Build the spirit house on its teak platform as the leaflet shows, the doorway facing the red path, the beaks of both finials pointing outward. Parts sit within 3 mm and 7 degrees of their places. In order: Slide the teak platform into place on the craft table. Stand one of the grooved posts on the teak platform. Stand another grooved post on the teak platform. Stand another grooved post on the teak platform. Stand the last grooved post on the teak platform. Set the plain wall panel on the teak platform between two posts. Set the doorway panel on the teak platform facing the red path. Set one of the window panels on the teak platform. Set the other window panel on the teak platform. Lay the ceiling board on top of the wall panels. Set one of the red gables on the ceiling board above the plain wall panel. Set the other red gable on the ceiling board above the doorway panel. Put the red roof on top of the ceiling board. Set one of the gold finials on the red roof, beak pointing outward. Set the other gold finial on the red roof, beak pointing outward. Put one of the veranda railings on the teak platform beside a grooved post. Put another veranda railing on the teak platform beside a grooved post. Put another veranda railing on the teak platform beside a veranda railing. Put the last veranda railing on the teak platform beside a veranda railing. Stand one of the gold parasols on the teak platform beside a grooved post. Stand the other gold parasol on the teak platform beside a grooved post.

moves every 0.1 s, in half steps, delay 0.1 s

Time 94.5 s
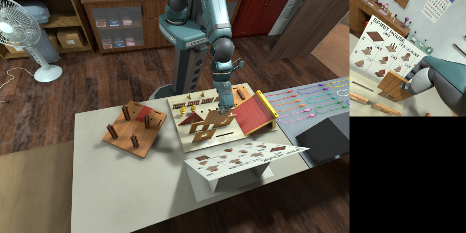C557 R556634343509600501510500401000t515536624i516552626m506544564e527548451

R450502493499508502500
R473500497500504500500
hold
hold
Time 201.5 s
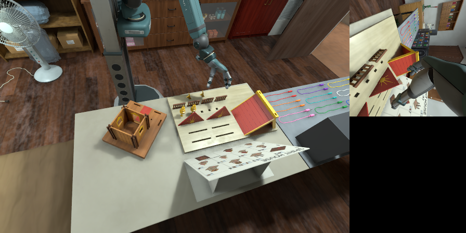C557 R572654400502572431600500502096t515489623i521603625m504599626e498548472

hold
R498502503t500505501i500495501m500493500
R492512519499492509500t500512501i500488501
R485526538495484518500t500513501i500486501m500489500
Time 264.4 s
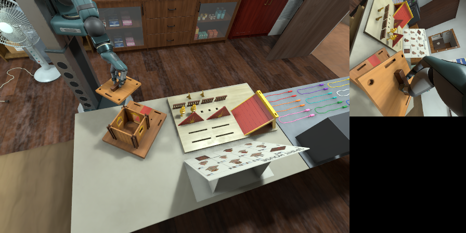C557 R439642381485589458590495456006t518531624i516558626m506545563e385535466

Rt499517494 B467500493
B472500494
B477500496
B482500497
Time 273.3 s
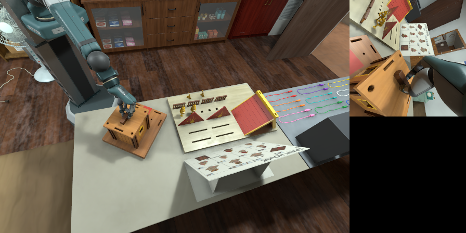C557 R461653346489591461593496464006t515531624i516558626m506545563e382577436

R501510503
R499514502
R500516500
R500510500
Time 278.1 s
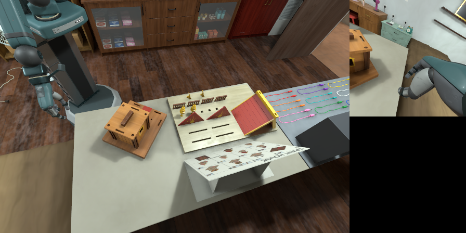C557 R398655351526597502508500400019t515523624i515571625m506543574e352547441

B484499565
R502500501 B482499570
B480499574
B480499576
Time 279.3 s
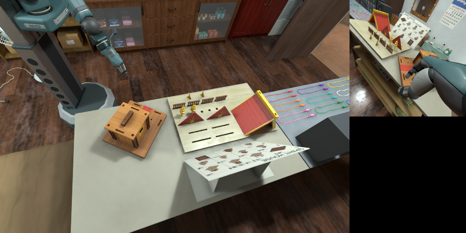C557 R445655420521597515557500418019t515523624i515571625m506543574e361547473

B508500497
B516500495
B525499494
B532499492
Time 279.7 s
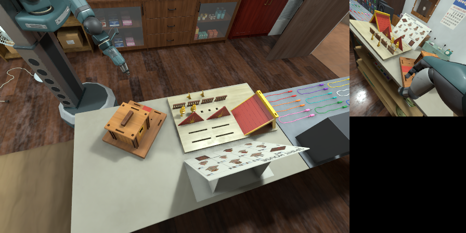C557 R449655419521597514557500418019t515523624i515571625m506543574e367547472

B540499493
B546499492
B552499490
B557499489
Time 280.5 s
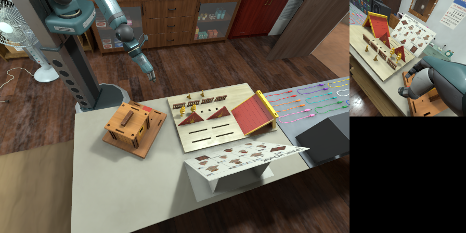C557 R489655407522597513551500414019t515523624i515571625m506543574e412547466

B570499486
B570499486
B569499486
B567499486
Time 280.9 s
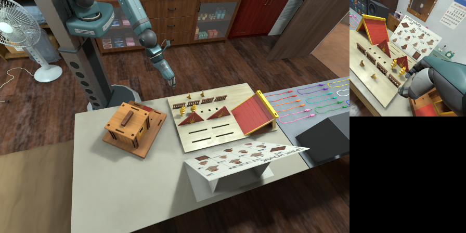C557 R515655398523597512547500412019t515523624i515571625m506543574e441547461

B563499487
B559499488
B555499489
B549499491
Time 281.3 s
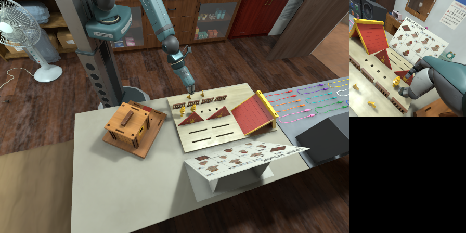C557 R537655389523597511543500410019t515523624i515571625m506543574e465547454

B543500492
B536500493
B529500493
B521500495
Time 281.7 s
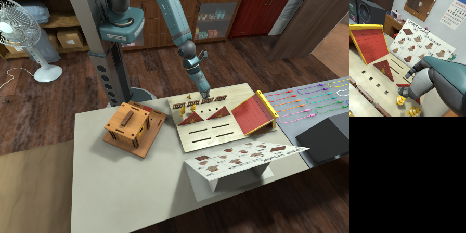C557 R554655382523597511541500409019t515523624i515571625m506543574e481547450

B513500497
hold
hold
hold
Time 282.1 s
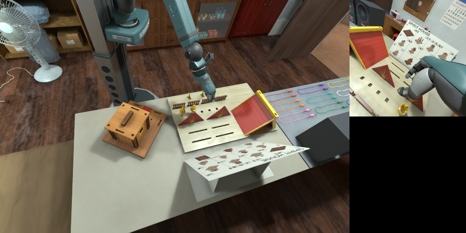C557 R556655381523597510541500409019t515523624i515571625m506543574e484547450

hold
hold
hold
hold
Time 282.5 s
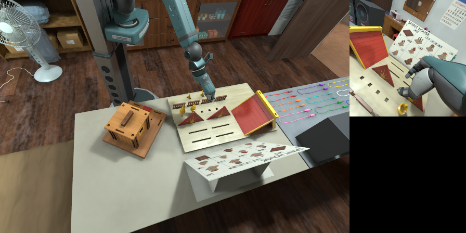C557 R556655381523597510540500409019t515523624i515571625m506543574e484547450

R482508483500504500500t499503500i500495500
R466520465500510500500
R448528448500514500500t500503500i500495500
R440532439500516500500t501500500i500499500
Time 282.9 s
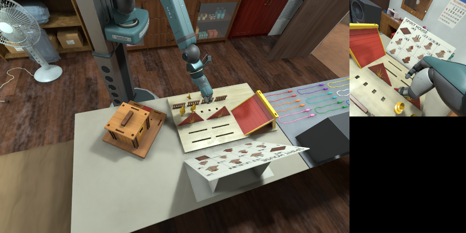C557 R549658374524597509535500406014t515526624i515566625m506543574e482549446

R446534445500514500500t501505499i501494499m500500499
R457536460500510500500t500502500i500499500m500501500
R474540478t500504499i501494498m500500499
R489540491498502499500t499500501i499502501m500500501
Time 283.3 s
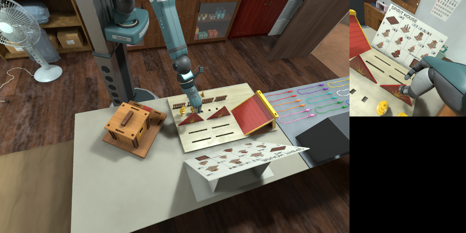C557 R540666365525597508527500404010t515529624i516563625m506543574e480554439

R497538498
R498534499t500499501i499503501
R500520500
R500508500
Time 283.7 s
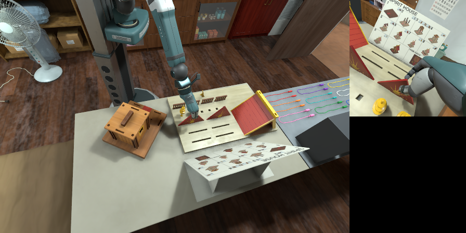C557 R540673365525597507527500404011t515528625i515565626m506543574e482559437

R500502500
hold
hold
hold
hold
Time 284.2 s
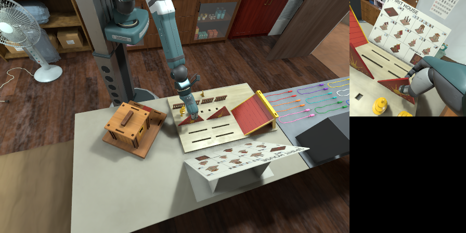C557 R540674365525596507527500404011t515528625i515565626m506543575e482559437

hold
hold
R502500501
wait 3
R499498502t500506500i501494500
hold
R499498502502500501500t500506500i501494500
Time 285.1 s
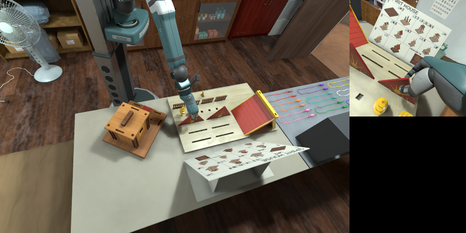C557 R540674365525596507527500404007t515531625i515562626m506543575e482559437

Rt500505500i501494500
Rt500505500i500494500
Rt500505500i500494500
Rt500505500i501494500
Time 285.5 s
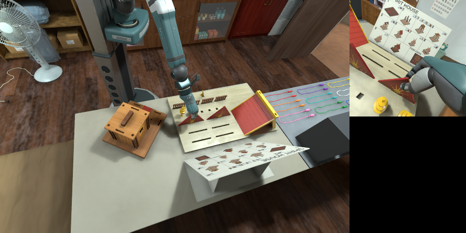C557 R540673365525597508527501404000t515537625i516556626m506543575e482558437

R500498500t500503498i501495498m500500499
R500484500t500507497i501492497m500500497
R497466498t501510496i501493496
R479452491500502500500i501495498m500500497
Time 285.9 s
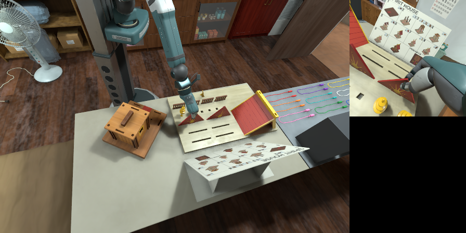C557 R540670365525597508527501404000t515536625i516552626m506543572e481556438

R461446483500506500500m500500497
R447440475500510500500t501509497i501493497m500500497
R438434471500512500500
R435430468500512500500t501507498i501492497m500500497
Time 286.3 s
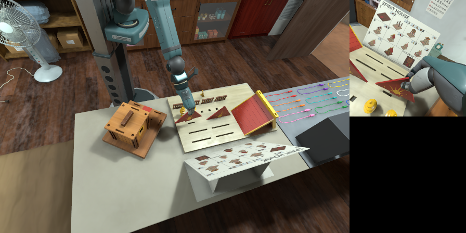C557 R531659361525597506521500402000t515538624i516554626m506543569e473548441

R430430468500512500500
R431430466500512500500
R433430467500512500500m500500497
R436434470500512500500
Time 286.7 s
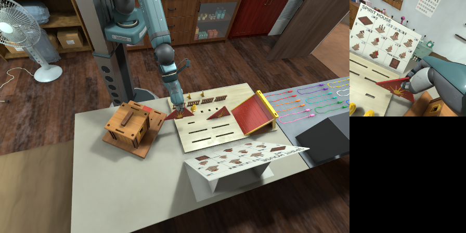C557 R517643354526597503512500401000t515538624i516554626m506543567e464540445

R444442472500510500500
R455456477500508500500t502507498m500501498
R468470486502506501500
R483484493
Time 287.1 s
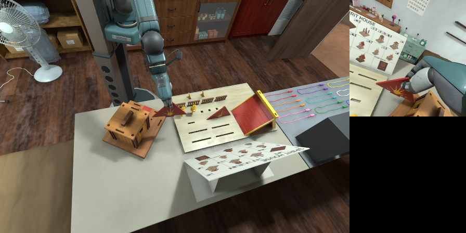C557 R506632349526597501504500400000t515538624i516554626m507544564e459536448

hold
hold
hold
hold
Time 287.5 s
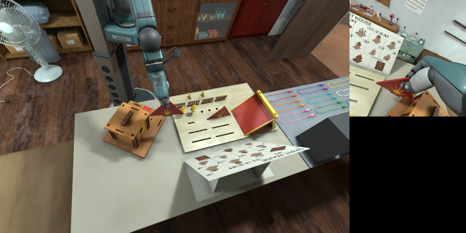C557 R504631348526597501504500400000t515538624i516554626m507545563e459536448

B501500500
B510500501
B525500501
B539500501
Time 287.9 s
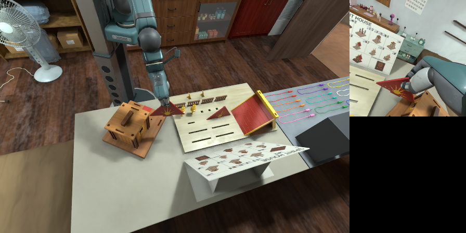C557 R506630348526597501504500400000t515538624i516554626m507545563e464536447

B545500500
B541500500
R496498499 B529500500
B513500499
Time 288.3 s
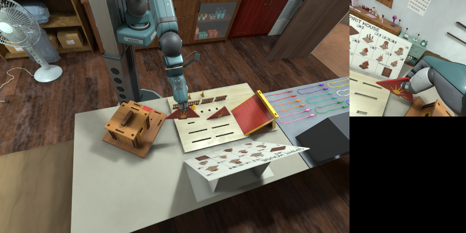C557 R527631344525597502504501400000t515538624i516554626m507545563e481536444

B504500490
R494498501498500499500 B504500473
R498500499 B508500455
B512499444
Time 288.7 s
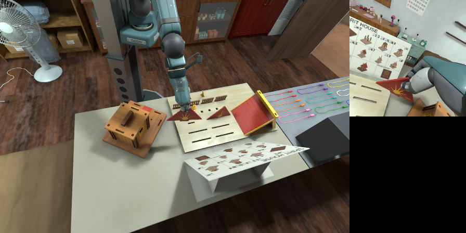C557 R517631338526597499496500400000t515538624i516554626m507545563e479536441

B513499440
B512499446
B509500458
B505500476
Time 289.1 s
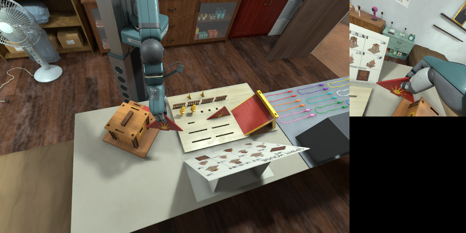C557 R496631328525597495480500402000t515538624i516554626m507545563e475536435

hold
R501498503
hold
hold
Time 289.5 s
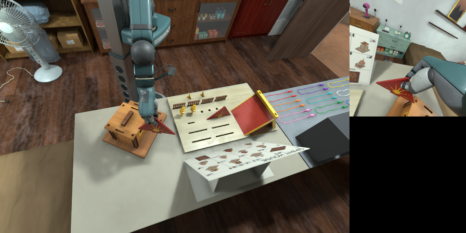C557 R494631327525597494479500402000t515538624i516554626m507545563e474536435

hold
R498500499
hold
hold
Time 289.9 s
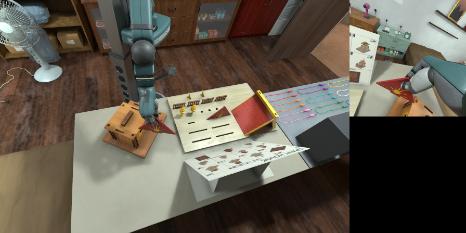C557 R494631327525597494479500402000t515538624i516554626m507545563e474536435

R479498503500504500500
R455496503500508500500
R432494505499510502500
R419492506499512502500
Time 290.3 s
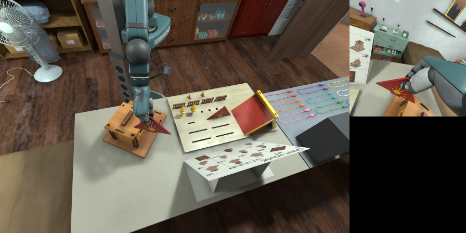C557 R483630328524597493473499404000t515538624i516554626m507545563e472535436

R409492507497516501500
R403494508499516502500
R403494508499516502500
R406496507499516502500
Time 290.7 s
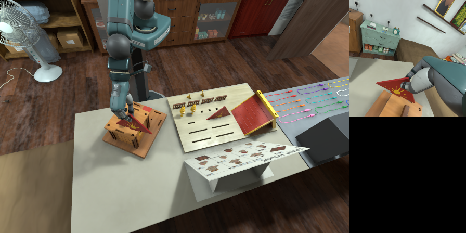C557 R465629329523597489463498407000t515538624i516554626m507545563e465533438

R422508506499514502500
R445520504500510500500
R470526502
R487524501
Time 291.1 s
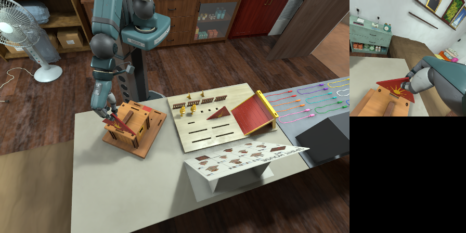C557 R453633330522597487456498410000t515538624i516554626m507545563e462534437

R494516501499500502500
hold
R500502500
hold
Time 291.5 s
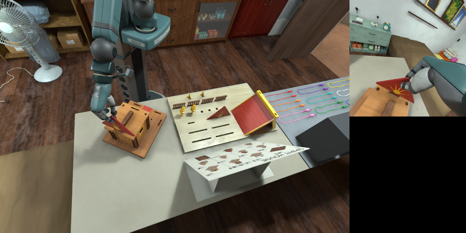C557 R453634330521597487456497410000t515538624i516554626m507545563e461535436

hold
hold
R503502502
R505504503
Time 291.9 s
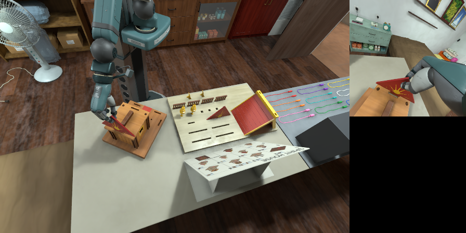C557 R453635330521597487456497410000t515538624i516554626m507545563e461535436

R503508502500500500500
R502512501
R503516499
R503516499
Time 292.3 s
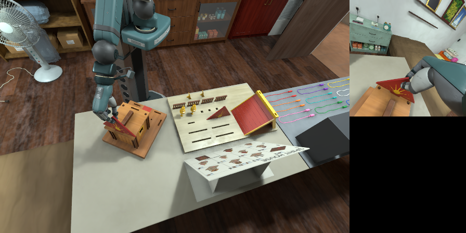C557 R454638330522597487456497410000t515538624i516554626m507545563e461536435

R502510501
R502504501
R500502500500500500500
hold
hold
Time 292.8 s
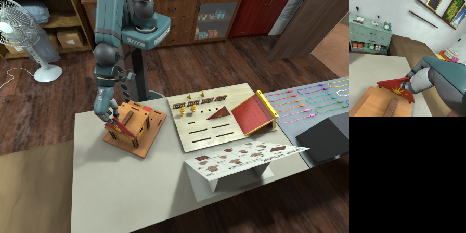C557 R454639330522597487456497410000t515538624i516554626m507545563e461536435

Rt501505499i501494498
Rt500502499i500498499
Rt500499500i500501500
Rt500497500i500503500
Rt500495500i499505500
Rt500490500i499511500m500500502
Rt500493500i499509500m500499507
Rt500496500m500499505
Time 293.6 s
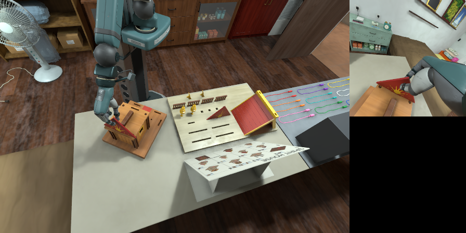C557 R454639330522597487456497410008t515530624i515562626m507544564e461536435

Ri500501500
Rm500499504
R500496500
R500480500
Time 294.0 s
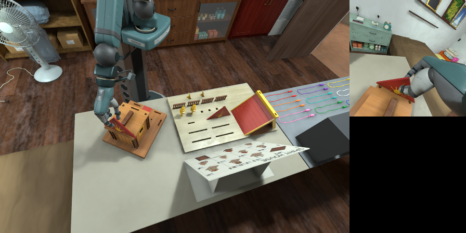C557 R454639330522597487456497410011t515528624i515565626m507542571e461536435

R500464500m500500502
R501456503
R503456502m500501502
R522466507500496500500
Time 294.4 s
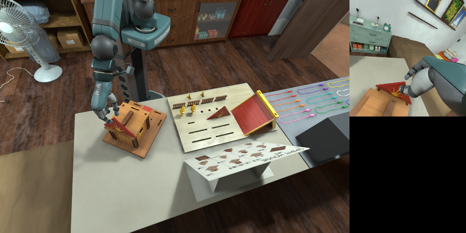C557 R454630331522597487457497410011t515528624i515565626m507543573e462533439

R545476515500494500500
R572498526499490497500
R592516532499488497500
R601526536499486497500
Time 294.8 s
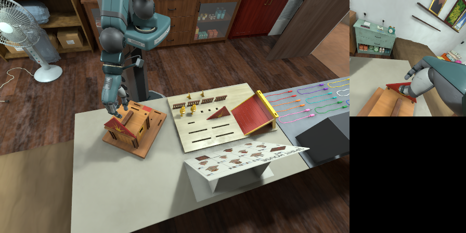C557 R468629336524596488463497407011t515528624i515565626m507543574e466530443

R601528536499484497500
R603528537499484497500
R604528535501484496500
R602528534501484496500
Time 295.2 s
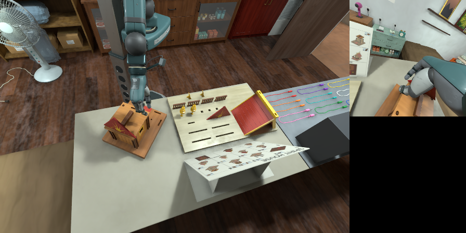C557 R490635344527596491474498403011t515528624i515565626m507543574e473530444

R602528534501484496500
R603528537501482496500
R603528537499482497500
R603528537501482496500
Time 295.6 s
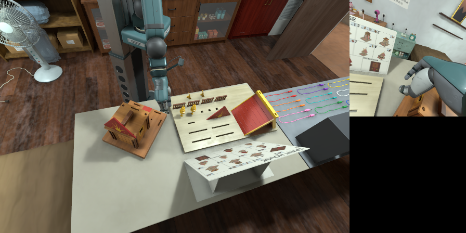C557 R511641351531595494487498401011t515528624i515565626m507543574e480531444

R604526535501482496500
R605526536501482496500
R603528537501482496500
R603528537501484496500
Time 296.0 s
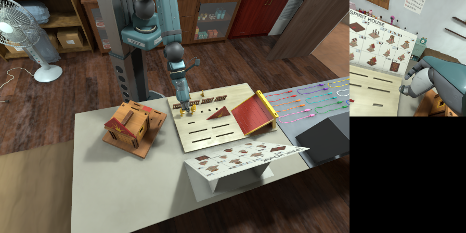C557 R533647359533594499501499400011t515528624i515565626m507543574e488534442

R603528537501484496500
R603528537501484496500
R603526537501484496500
R602528539502484497500
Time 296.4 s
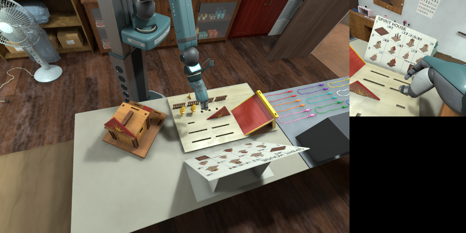C557 R555653367536593504513499401011t515528624i515565626m507543574e498538441

R600528538502484497500
R595526534501486496500
R587522531501488496500
R567516525501490498500
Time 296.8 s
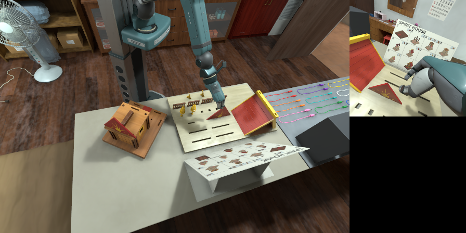C557 R577660375537592510525500403011t515528624i515565626m507543574e509545440

R546512518501492498500
R524506511
R509502504
hold
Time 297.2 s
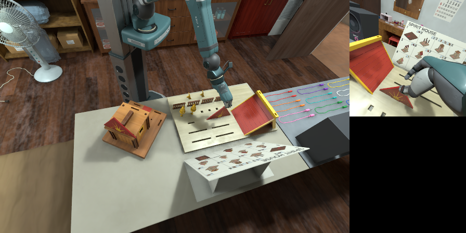C557 R582661377537592511527500404011t515528624i515565626m507543574e512547440

hold
hold
R499518502
R498536503
R499542502
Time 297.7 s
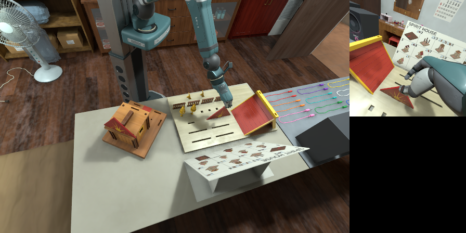C557 R582664377538592511527500404011t515528624i515565626m507543574e513549439

R500538500
R500534500
R500530500
R500518500
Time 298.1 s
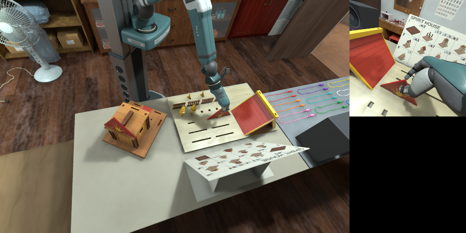C557 R582672377538592511527500404011t515528624i515565626m507543574e516554436

R498508499
hold
R500500500
hold
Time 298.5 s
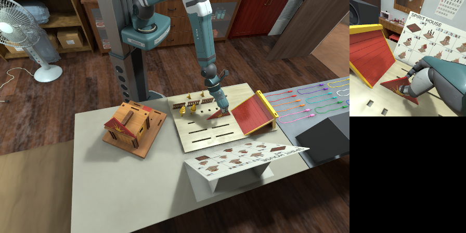C557 R582674377538592511527500404011t515528624i515565626m507543574e516555436

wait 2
Rt500505500i500494500
hold
Ri500494500
Rt500504500i501494500
Rt500504500i501494500
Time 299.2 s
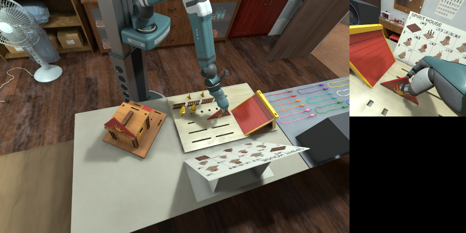C557 R582674377538592511527500404003t515533624i516558626m507543574e516555436

Rt500504500i501494500
Rt500504500i501494499
Rt500501500i500498499
Rt500504498i501495498m500500499
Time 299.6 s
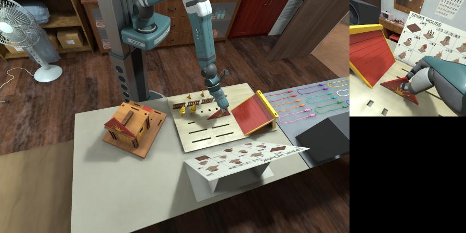C557 R582674377538592511527500404000t515536625i516554626m507543574e516555436

Rt500508497i501491497m500500497
R500490500t501508497
R498472499i501492497m500500497
R484462499500502500500m500500497
